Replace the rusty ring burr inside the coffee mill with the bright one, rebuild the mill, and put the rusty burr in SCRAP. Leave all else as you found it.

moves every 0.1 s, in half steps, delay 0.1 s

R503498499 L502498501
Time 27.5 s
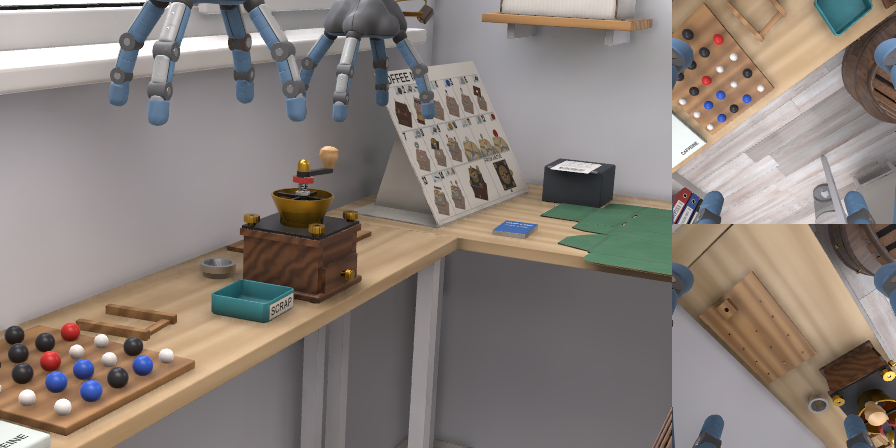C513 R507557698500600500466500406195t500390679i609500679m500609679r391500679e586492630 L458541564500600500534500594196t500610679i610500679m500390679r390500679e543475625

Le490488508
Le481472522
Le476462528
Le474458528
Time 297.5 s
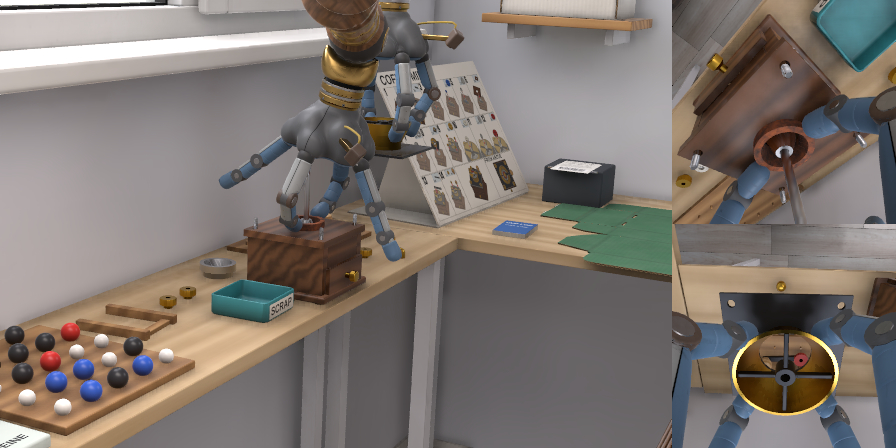C513 R516564687500600500406500467074t500455679i547500679m501548679r453501678e575460766 L487592637478597510455499411048t500534667i637500666m500467664r363500666e501494530

Ri486499495m499483494r513500495 Lt500489491i495500504r505500504
Li495500503m501516491r505500503
L503500499t500490493i494500504r506500504
L503490499
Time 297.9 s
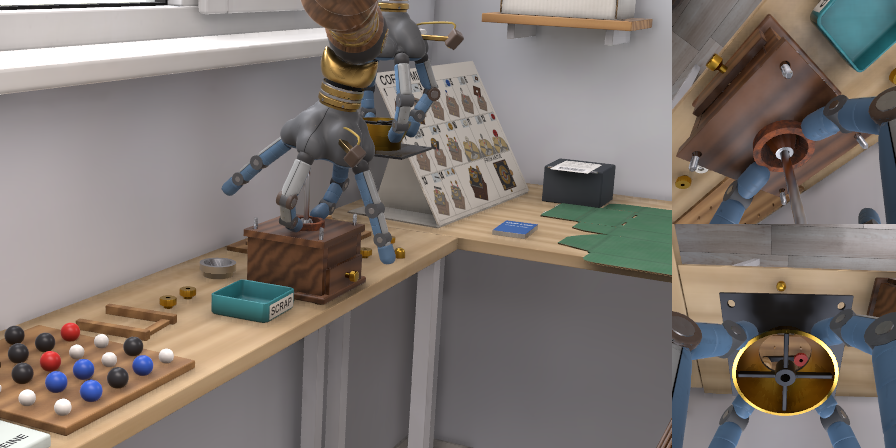C513 R516564687500600500406500467074t500455679i546500678m500548678r453500678e575460766 L487593637478597511455500411047t500534664i629500671m500467663r371500671e501494530

L502480496i495500503r505500503
L499472497
L501468498
L503458499i498500501r502500501
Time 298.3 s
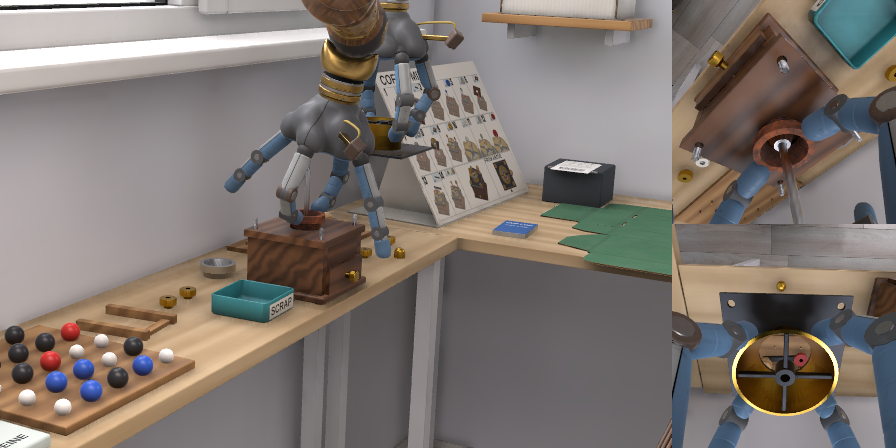C513 R516564687500600500406500467074t500455679i546500678m500548678r453500678e575460766 L487589637478597511455500411047t500534664i625500673m500467663r375500673e500492528

L503446499e481476498
L501440498
L503440499i498500501m499516492r502500501
L503440499
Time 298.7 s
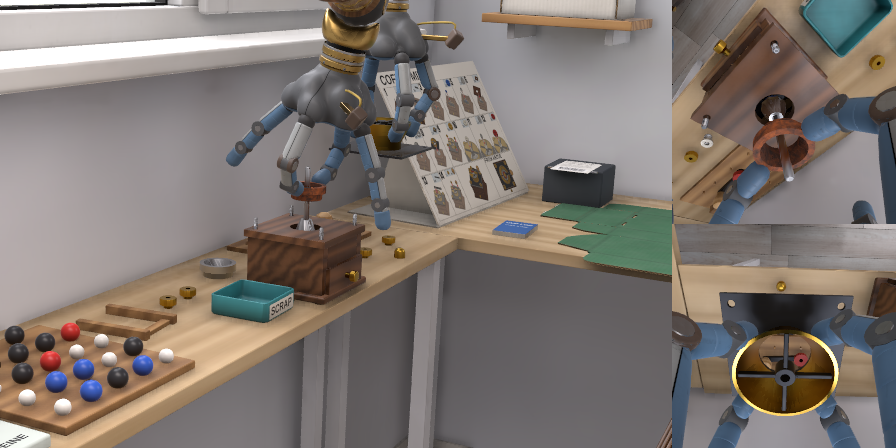C513 R516564687500600500406500467074t500455679i546500678m500548678r453500678e575460766 L487577637478597511455500411047t500534663i623500674m500467663r377500674e497487527

L498444495500498500500
L487458470498488499500
L476476443499476497500i498500501m502517490r502500501
L467504423499472497500
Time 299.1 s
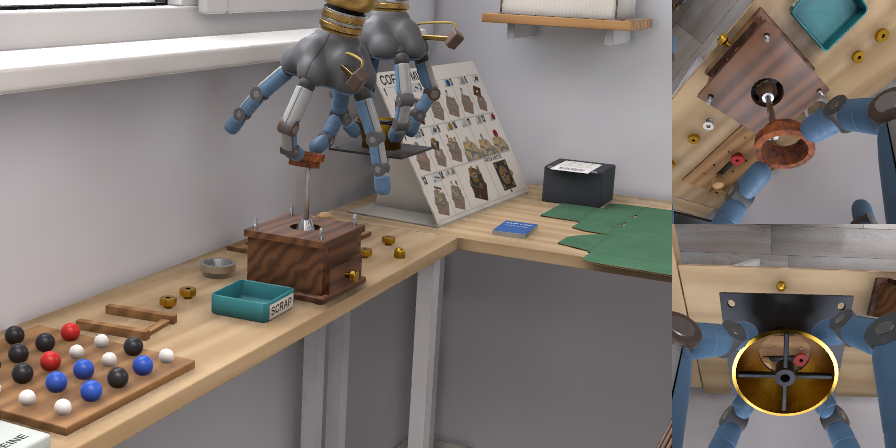C513 R516564687500600500406500467074t500455679i546500678m500548678r453500678e575460766 L484566630478597508464500407046t500533663i622500675m498467665r378500675e497484521

L463528414500472500500
L463542414500474500500
L465546418498476499500e531504453
L464548420498478499500e528502458
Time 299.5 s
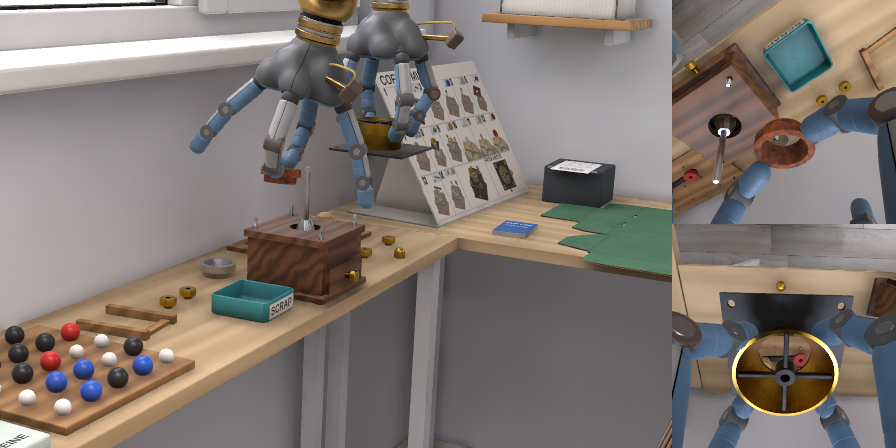C513 R516564687500600500406500467074t500455679i546500678m500548678r453500678e576460766 L477573614478597505481500402046t500533663i620500676m499467665r380500676e505486507

L464548420497478501500
L465552422499478502500
L467554423499478502500
L467556423499478502500
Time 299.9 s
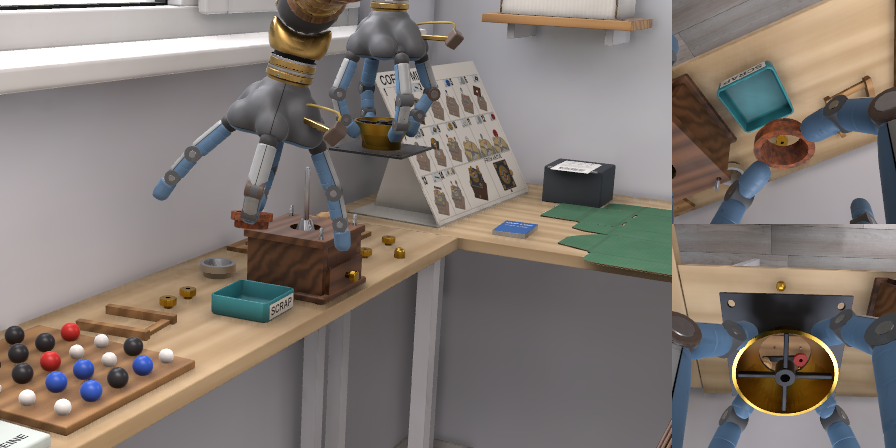C513 R516564687500600500406500467074t500455679i546500678m500548678r453500678e575460766 L468585596477597500498499400046t500533663i620500676m499467665r380500676e513488499

L470558427499478502500
L472558432499478502500
L472558441499478502500
L483552461499482502500
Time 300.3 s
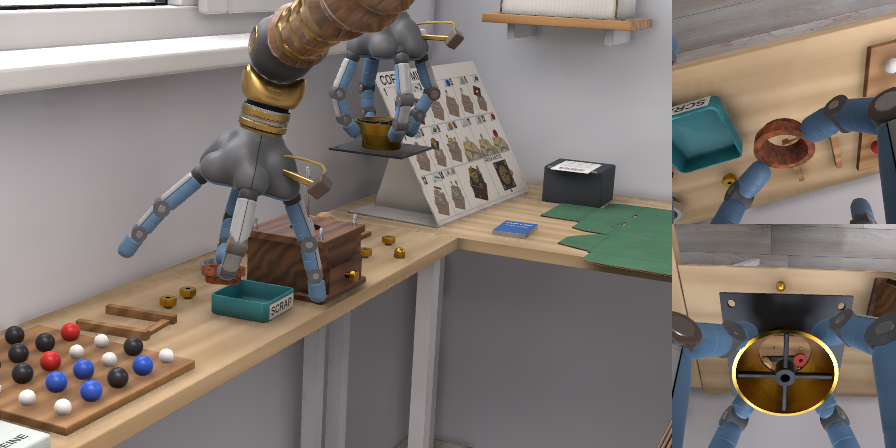C513 R516564687500600500406500467074t500455679i546500678m500548678r453500678e575460766 L460601578477597495518499402046t500533663i620500676m499467665r380500676e520492496

L494542480499488502500t500491496i499500500m503517489r501500500
L501536494
L503532499
L502518501i497500501m501517489r503500501
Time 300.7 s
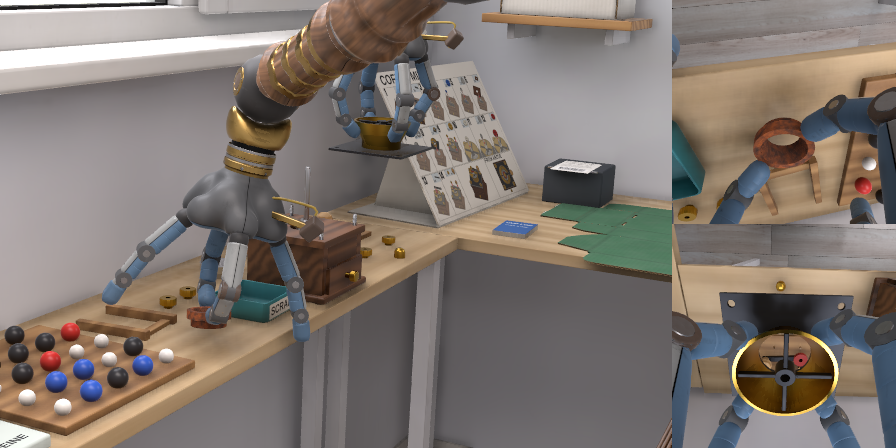C513 R516564687500600500406500467074t500455679i546500678m500548678r453500678e575460766 L459609575477597493523499403046t500533664i619500676m501467665r381500676e523496498

hold
hold
hold
L503498499t500495497m500509495
Lt500500499i501500500m500501500r499500500
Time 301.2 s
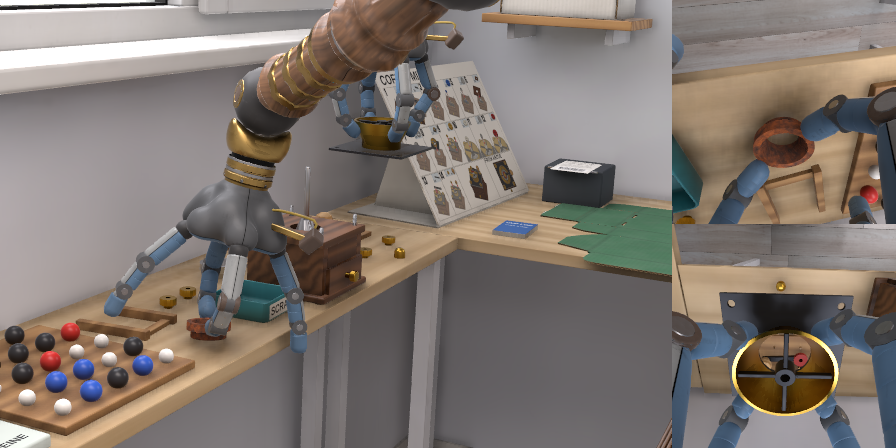C513 R516564687500600500406500467074t500455679i546500678m500548678r453500678e575460766 L459611575477597493523499403046t500533664i617500677m501467665r383500677e523497499

Lt500501501m500499500
Lt500502503m500498500
Lt500502503m500497499
Lt500507509i511500494m500492507r489500494
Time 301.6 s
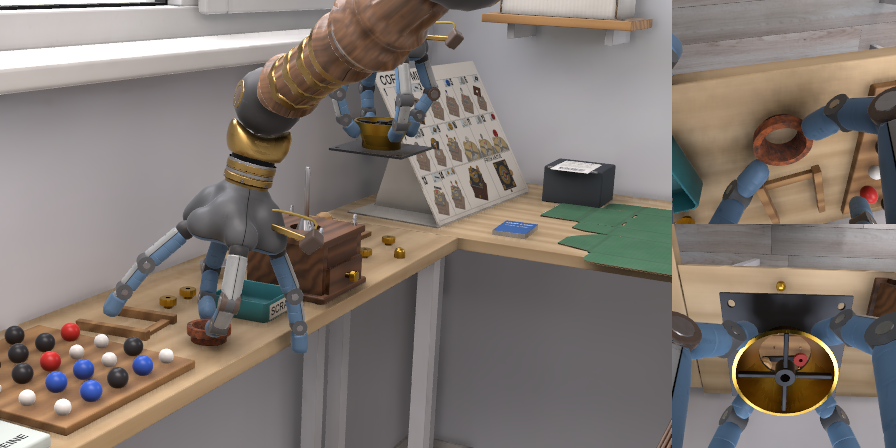C513 R516564687500600500406500467074t500455679i546500678m500548678r453500678e575460766 L459611575477597493523499403050t500535666i618500676m501466665r382500677e523497498

Lt500508509i517500490m500492509r483500490
Lt500505505i517500490r483500490
Lt500502501i516500489r484500489
Li513500490r487500490
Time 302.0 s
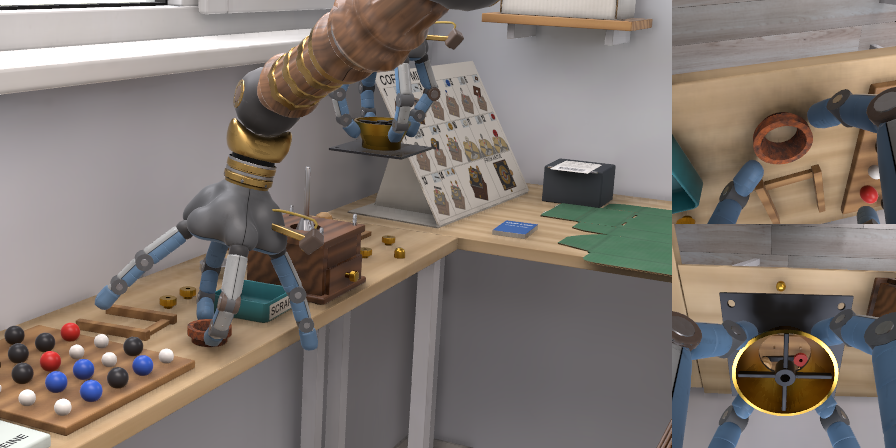C513 R516564687500600500406500467074t500455679i546500678m500548678r453500678e575460766 L459611575477597493523499403065t500542674i636500666m501458673r364500666e523497498

Li509500492r491500492
Lr494500495
Li503500497
hold
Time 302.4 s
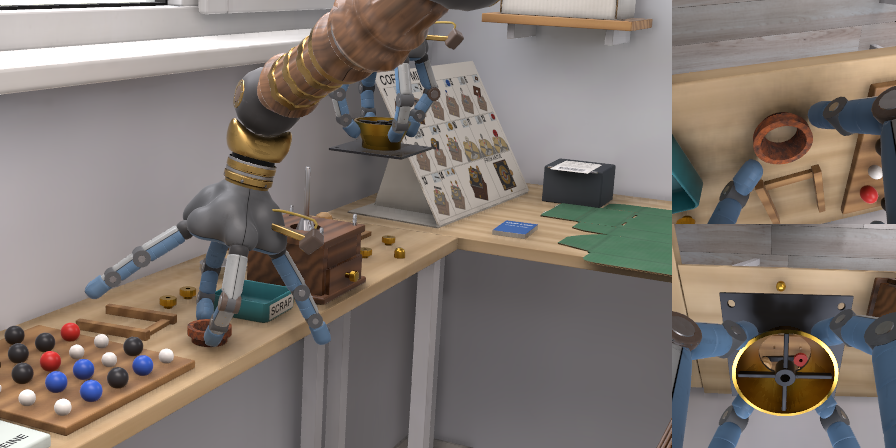C513 R516564687500600500406500467074t500455679i546500678m500548678r453500678e575460766 L459611575477597493523499403065t500542674i645500658m501458674r354500658e523497498

hold
hold
L503474499
L502446501502496501500e489480486
L500430509505480498500
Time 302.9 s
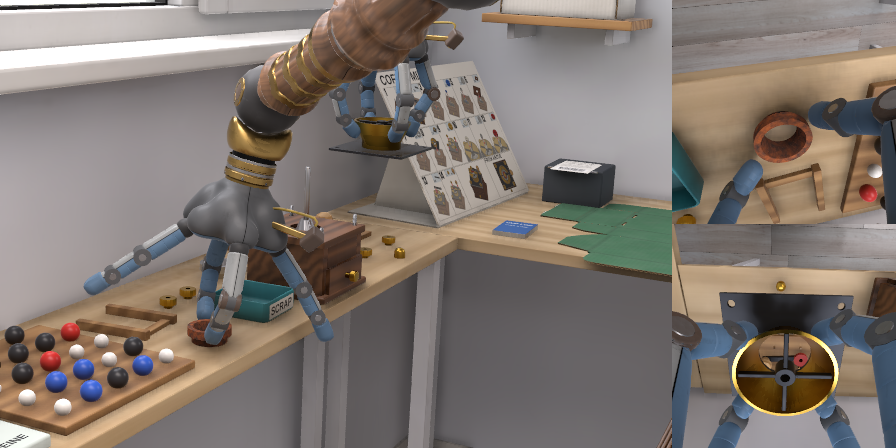C513 R516564687500600500406500467074t500455679i546500678m500548678r453500678e575460766 L459605575477597494524499403065t500542674i646500657m501458674r354500658e522494496

L498424519511462496500
L494428537513444495500
L490434550514432493500
L489448561515426491500
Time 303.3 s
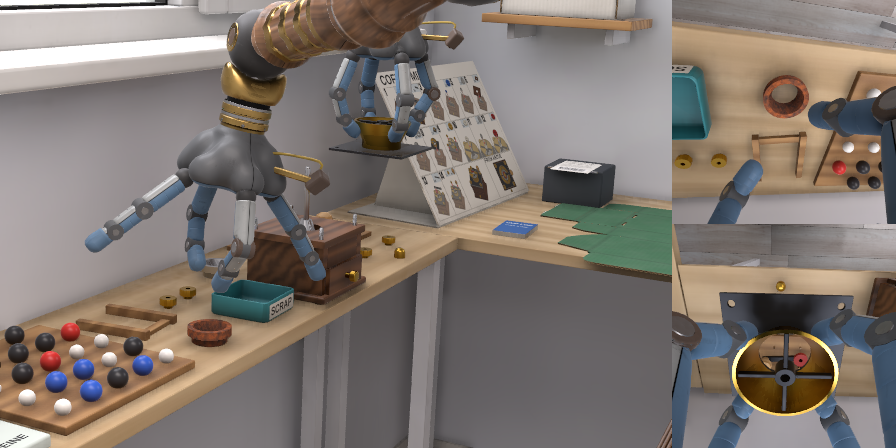C513 R516564687500600500406500467074t500455679i546500678m500548678r453500678e575460766 L458591581481598495554506416065t500542674i646500657m501458674r354500658e525499500

L489462567514422493500e500548575
Rt500509497i486500495m500483494r513500496 L488474569512422492500e494544583
L489482567510422492500e493542587
L490494564510424493500e494536585
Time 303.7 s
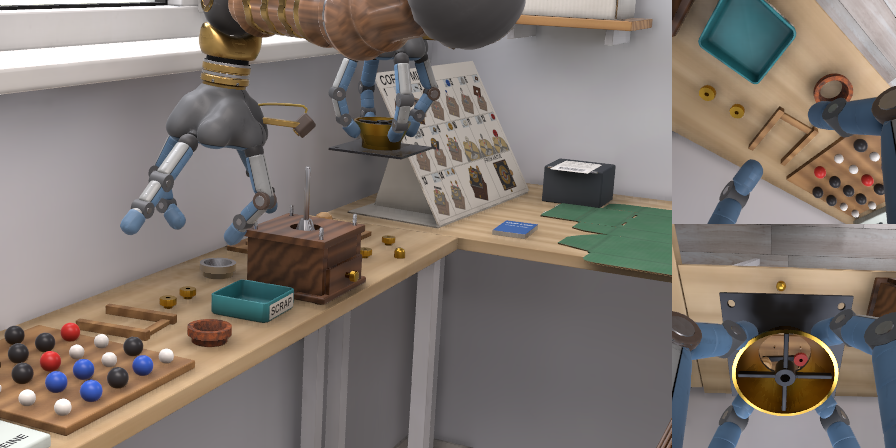C513 R516564687500600500406500467074t500454679i546500678m500548678r453500678e575460766 L455583598492600497595507470065t500542674i646500657m501458674r354500658e524510517

L490502559508424493500e493528581
L493512549506428492500e494522574
L494522537503436493500e496516560
L498516519502462496500
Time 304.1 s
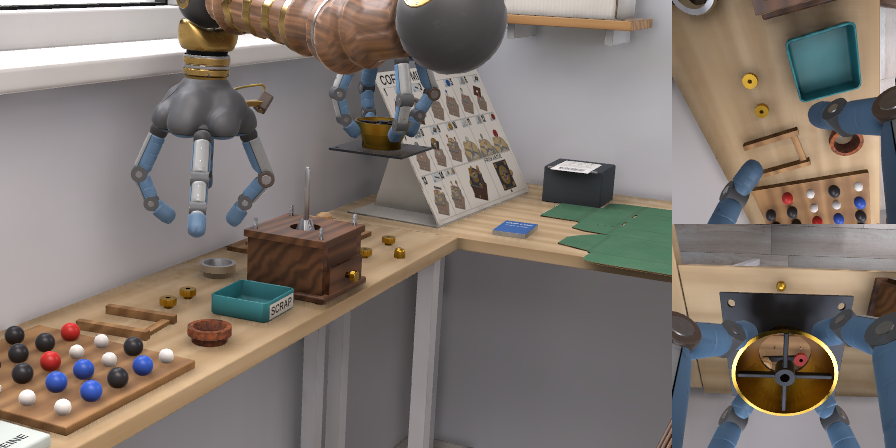C513 R516564687500600500406500467074t500454679i546500678m500548678r453500678e575460766 L453586609500600499597500526065t500542674i646500657m501458674r354500658e523515533

L500504504502488501500
hold
L503496497
hold
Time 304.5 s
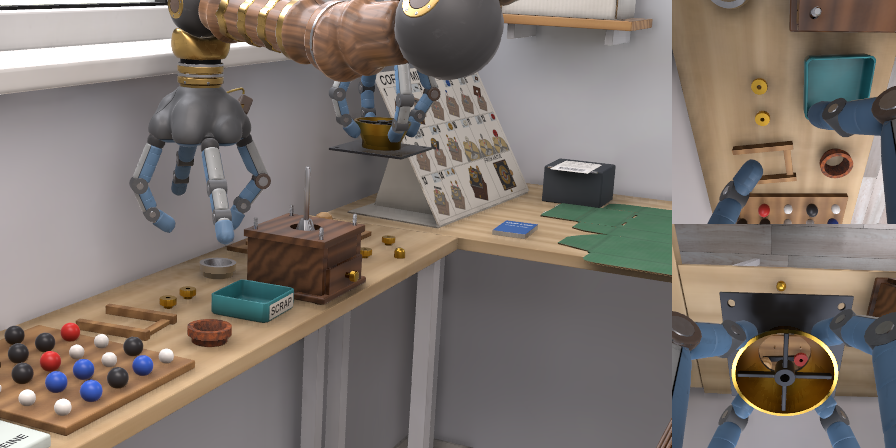C513 R516564687500600500406500467074t500454679i546500678m500548678r453500678e575460766 L453587610500600500595500531065t500542674i646500657m501458674r354500658e524516534

Lt500509504i495500504m499491504r505500504
Lt500531509i484500512m499470509r516500512
Lt500553508i472500518m500447508r528500518
Lt500556501i469500517m500445501r530500516
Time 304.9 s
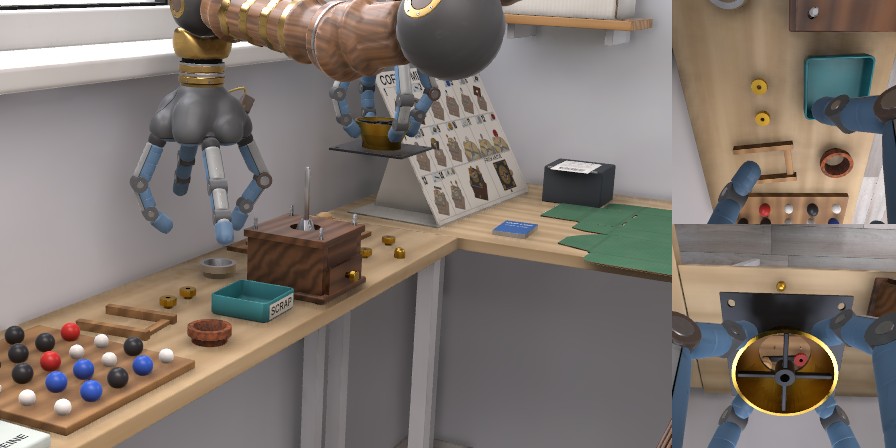C513 R516564687500600500406500467074t500454679i546500678m500548678r453500678e575460766 L452587610500600500595500531120t500571683i632500668m500431683r368500668e524516534

Lt500535497i477500511m500459496r522500511
Lt500519496r512500505
Ri486499495 Lt500508498
hold
